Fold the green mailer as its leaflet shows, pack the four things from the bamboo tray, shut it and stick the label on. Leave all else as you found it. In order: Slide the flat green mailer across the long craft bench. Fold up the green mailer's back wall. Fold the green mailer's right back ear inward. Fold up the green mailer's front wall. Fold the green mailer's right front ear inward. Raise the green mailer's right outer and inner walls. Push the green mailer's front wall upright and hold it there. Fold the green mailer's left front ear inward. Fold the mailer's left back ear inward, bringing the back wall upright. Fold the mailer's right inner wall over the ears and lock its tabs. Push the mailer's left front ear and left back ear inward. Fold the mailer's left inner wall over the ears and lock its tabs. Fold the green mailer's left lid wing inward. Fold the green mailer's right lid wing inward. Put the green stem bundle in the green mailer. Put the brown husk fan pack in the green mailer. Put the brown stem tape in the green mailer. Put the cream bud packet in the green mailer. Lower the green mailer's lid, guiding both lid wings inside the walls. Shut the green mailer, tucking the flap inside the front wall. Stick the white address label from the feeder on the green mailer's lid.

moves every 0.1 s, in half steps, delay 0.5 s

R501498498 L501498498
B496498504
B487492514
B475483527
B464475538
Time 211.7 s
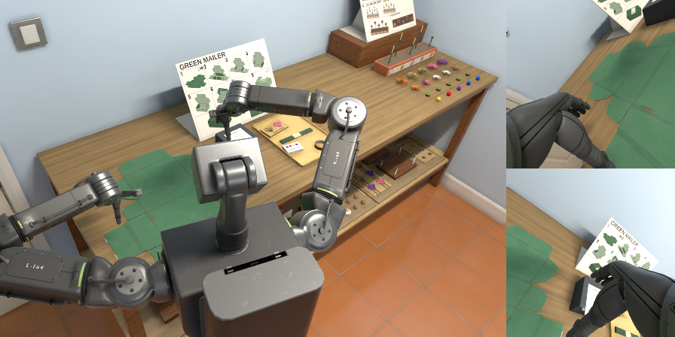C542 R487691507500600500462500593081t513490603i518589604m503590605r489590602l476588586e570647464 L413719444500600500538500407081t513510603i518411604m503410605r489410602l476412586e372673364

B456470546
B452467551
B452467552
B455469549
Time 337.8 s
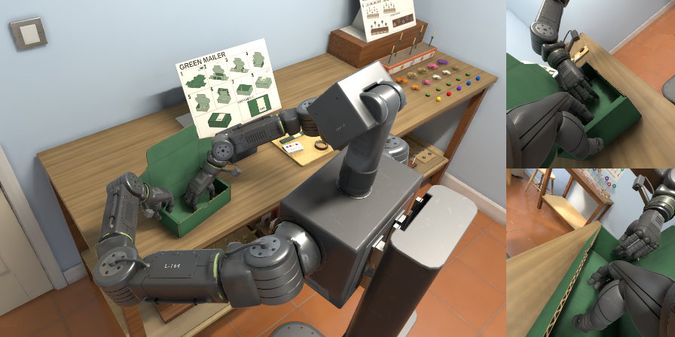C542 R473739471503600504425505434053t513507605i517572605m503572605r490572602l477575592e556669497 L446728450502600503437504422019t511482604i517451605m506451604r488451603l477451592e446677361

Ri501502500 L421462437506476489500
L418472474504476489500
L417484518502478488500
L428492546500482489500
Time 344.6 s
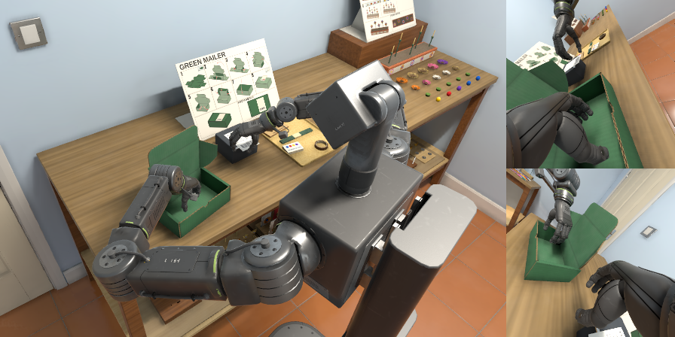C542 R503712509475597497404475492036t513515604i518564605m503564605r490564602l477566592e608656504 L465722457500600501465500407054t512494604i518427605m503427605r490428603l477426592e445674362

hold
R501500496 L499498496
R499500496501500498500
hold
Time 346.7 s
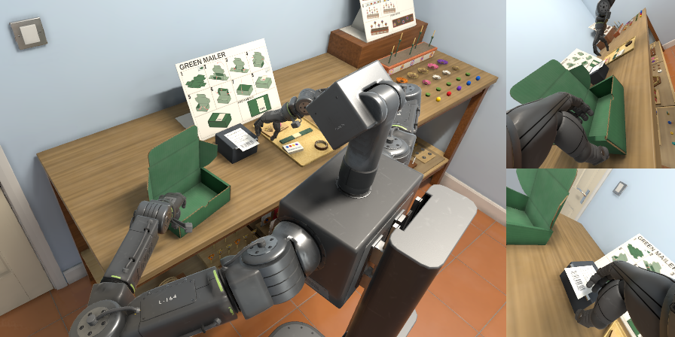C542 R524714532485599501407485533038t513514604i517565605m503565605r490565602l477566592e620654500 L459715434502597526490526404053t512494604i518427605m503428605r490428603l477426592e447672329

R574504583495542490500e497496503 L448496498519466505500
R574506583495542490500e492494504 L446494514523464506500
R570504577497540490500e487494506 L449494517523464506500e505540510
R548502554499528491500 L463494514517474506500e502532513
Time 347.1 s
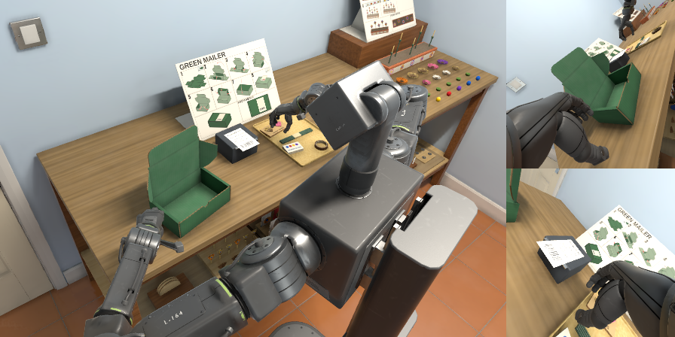C542 R537715547491600502417492555038t513514604i517565605m503565605r490565602l477566592e623654498 L447714420495594533512534407053t512494604i518427605m503428605r490428603l477426592e454666311

R526500527
L493498502
hold
hold
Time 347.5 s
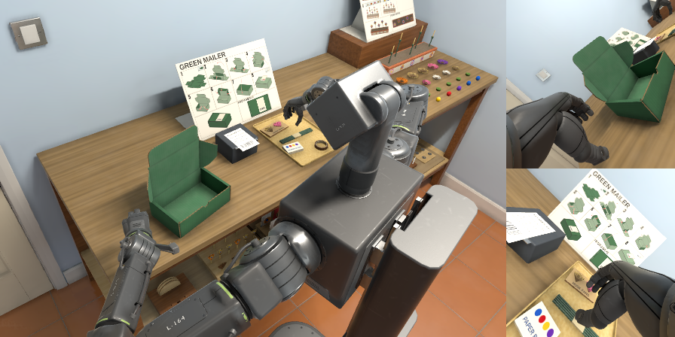C542 R551716562498600500436499576038t513514604i517565605m503565605r490565602l477566592e623653498 L437713420484589543531546417053t512494604i518427605m503428605r490428603l477426592e457669309

hold
hold
hold
R498498499
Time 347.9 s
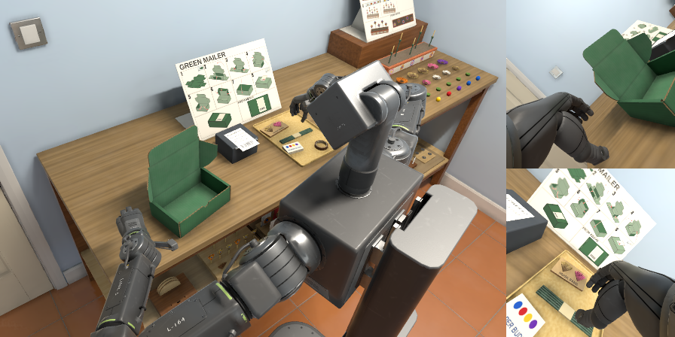C542 R555716566500600500440500580038t513514604i517565605m503565605r490565602l477566592e623653499 L434712422480587545535550421053t512494604i518427605m503428605r490428603l477426592e457671310

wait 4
R501524498
R501550498
R503572499
R503576499
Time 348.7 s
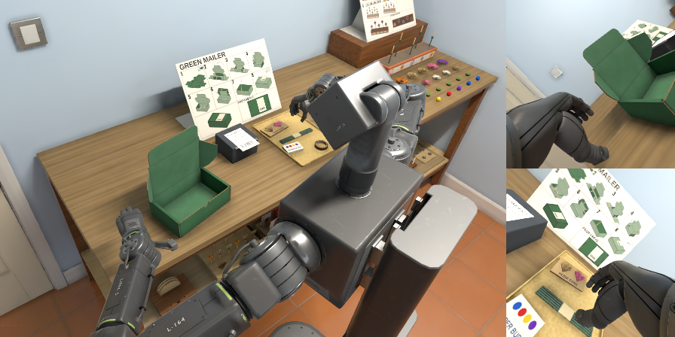C542 R554716566500600500440500580038t513514604i517565605m503565605r490565602l477566592e622653499 L434712422480587545535550421053t512494604i518427605m503428605r490428603l477426592e457671310

R503578499
R503574497502502501500
R503564497
R501548496503500503500
R501530498503500503500
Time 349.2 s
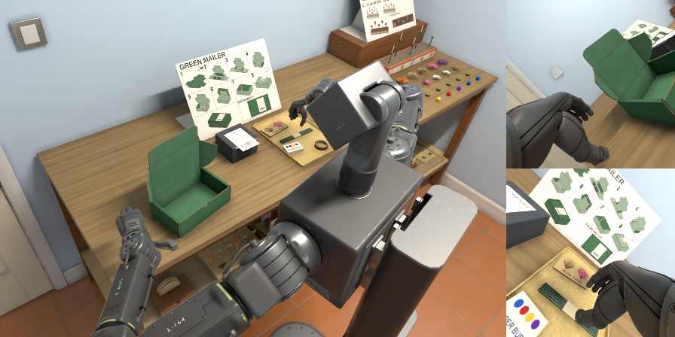C542 R554723566500600500440500580038t513514604i517565605m503565605r490565602l477566592e621655500 L434712422480587545535550421053t512494604i518427605m503428605r490428603l477426592e457671310

hold
hold
Rt500502501i500497500m500498500r500498500l500497500
Rt501504501i500495500m500495500r500495500l500495500
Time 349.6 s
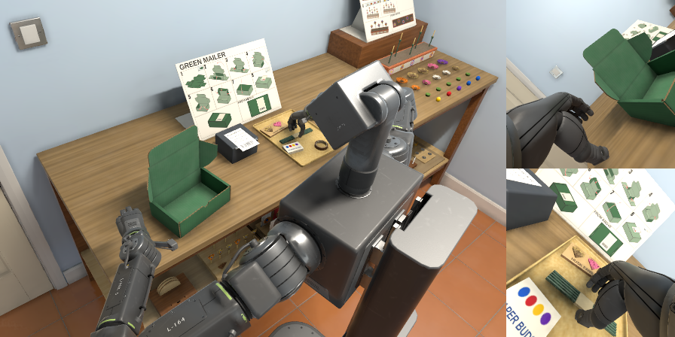C542 R555737566500600500441500581038t513514604i517565605m503565605r490565602l477566592e616659501 L434712422480587545535550421053t512494604i518427605m503428605r490428603l477426592e457671310

Ri500495500l500495500
Rt501505500i500495500m500495500r500495500l500495500
Rt501505500i500495500m500495500r500495500l500495500
Rt501505500i500495500m500495500r500495500l500495500
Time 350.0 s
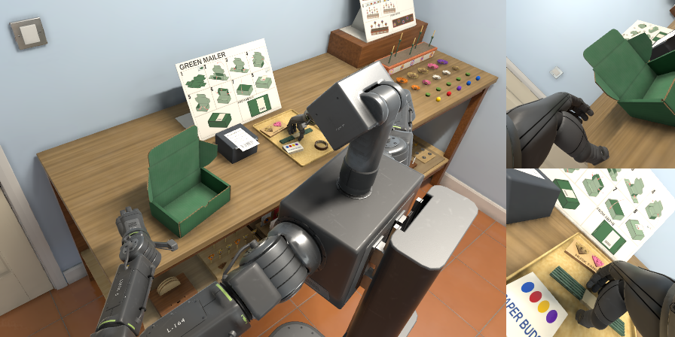C542 R555739566499600501441498580038t512514604i517565605m503565605r490565602l477566592e616660501 L434712421480587545535550421053t512494604i518427605m503428605r490428603l477426592e457671310

Rt501506500i500495500m500495500r500495500l500495500
Rt501507500i500494500m500495500r500495500l500495500
Ri500494500m500495500r500495500l500495500
Rt501508500i500495500m500495500r500495500l500495500
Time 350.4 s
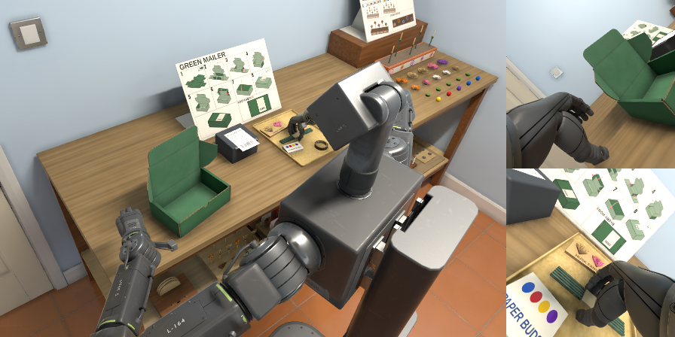C542 R555739566499600501441499581031t512515605i517559605m503559605r490559602l477560592e616660501 L434712421480587545535550421053t512494604i518427605m503428605r490428603l477426592e457671310

Rt501509499m500496500r500496500
Rt501511499
Rt501507499m501500500r500498500
Rt502513498i500496499m500499500r500494500l500495500
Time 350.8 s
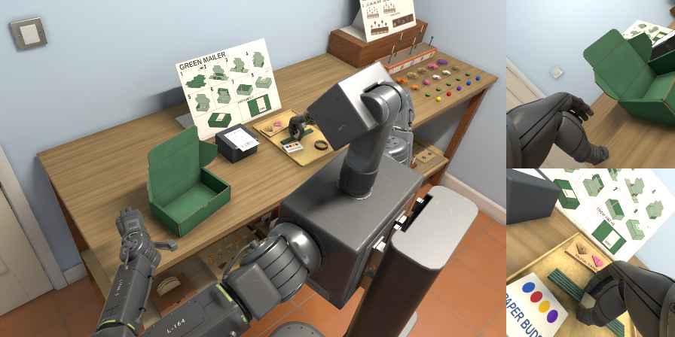C542 R555739566499600501441499581025t511516605i517553606m503553605r490554602l477554592e616660501 L434712421480587545535550421053t512494604i518427605m503428605r490428603l477426592e457671310

Rt502518496i500493498m500497499
Rt503522494i500492497m500496498r500498499
R502506501r500497498
R502496501t502522495i499492497l500499500
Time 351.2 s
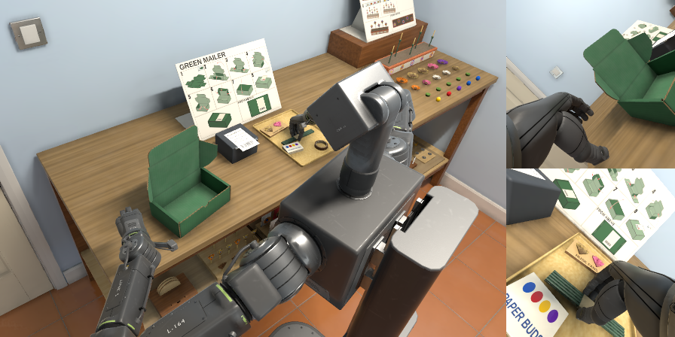C542 R555739566499600501441499581020t511517605i517549606m504549605r490549602l477549592e616660501 L434712421480587546535550421053t512494604i518427605m503428605r490428603l477426592e457671310

R502478501m500497499r500497499
R501444503i499491497m500496499
R500406500500500500500i500489496
R501384496499500497500
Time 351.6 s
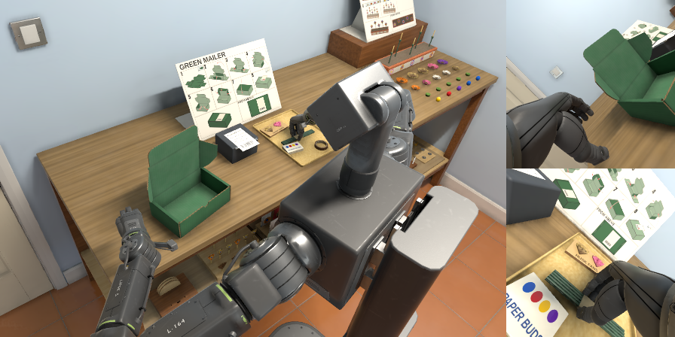C542 R555739566499600501441499580017t512518605i518547605m504548605r490547603l477545592e616660501 L434712421480587545535550421053t512494604i518427605m503428605r490428603l477426592e457671310

R501384496
R501418496t500519495m500494497
R501456498498500499500
hold
